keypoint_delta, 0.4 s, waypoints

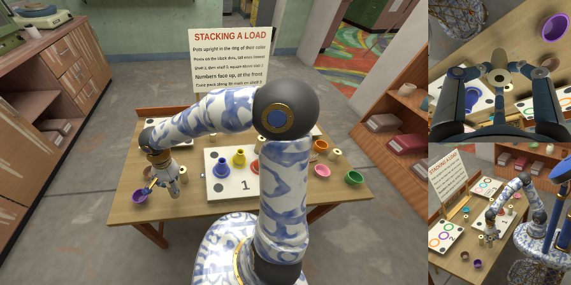R -162 578 298, -1 100 1, -58 -1 81, 34, tips 0 -25 146, 21 12 146, -23 13 146. Base. Head -6 49. Camera 738, 0 75 66, 100 0 0

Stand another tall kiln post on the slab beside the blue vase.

R641489534493500510509501487t500510496i486493494m514492493 B500500500
